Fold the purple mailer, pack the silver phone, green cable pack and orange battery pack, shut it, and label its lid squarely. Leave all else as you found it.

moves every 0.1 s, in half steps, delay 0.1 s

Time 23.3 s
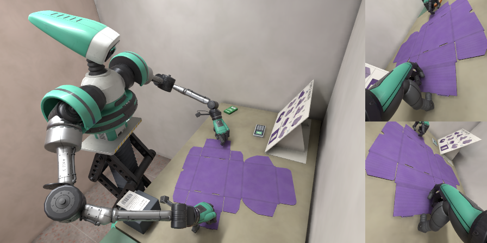C533 R503698367506600500571496571028t516516608i516575607m506544575r490540566l479539559e407624341 L535698485505600497475504597028t515483608i516425607m506456575r490460566l478461560e463628556

R503480509468502508500 L496482488532500492500t502498498
R504482512466500509500t502503498 L496482488533500490500
R506482513468500508500 L496482488532500492500t503497498
R506480516474502507500t502504497 L497480486526500493500t503497498
R506478516482502505500e521490502 L497478483518500495500t503496497
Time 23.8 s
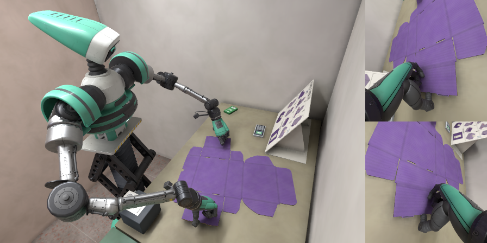C533 R503694368499597474570519569028t515517608i516575607m506544575r490540566l479539559e411620340 L535694485512597523475480595028t516484608i516425607m506456575r490460566l478461560e467625556

R507476519 L493476481509498497500
R507474522496500499500t503504497 L493476478
R507476526497500501500 L494478477503500499500
R507478529497500501500 L493480471t503497497
R508480532t504503497 L492480468503500499500
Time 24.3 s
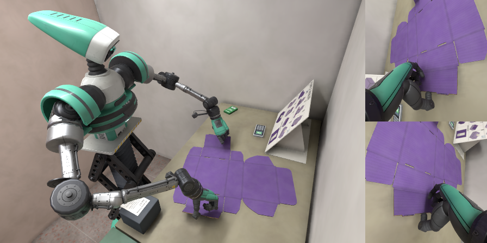C533 R503688371497594467570526567026t516519606i516575607m506544575r490540566l479539559e414618340 L534688482514594530474474593026t516482607i516425607m506456575r490460566l478461560e469625554

R510484533503500499500 L491482466496498502500t503497498
R510484535512500496500 L491486463488498504500
R512488537520500494500t503500499 L491488463480500506500
R512492537526500493500t502499500 L489492462474500507500
R510496535526500493500 L491498463473500508500
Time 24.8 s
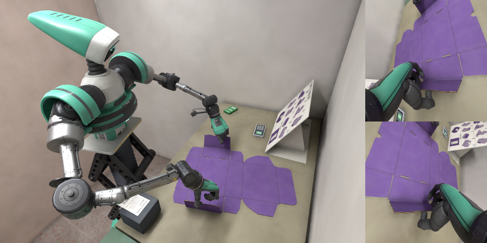C533 R506683379499597475570519569023t518522605i516575607m506544575r490540566l479539559e415618341 L532683474512597522475481595024t518479605i516425607m506456575r490460566l478461560e471625552

R509500537526502493500t501498500 L491502463474498507500t501500500
R509504534520502494500t500498500 L493506467480498506500t500501500
R510508533t500497501 L492510468t499502501
R506502523 L496502481
R504486508t500497501 L502486494t498503501
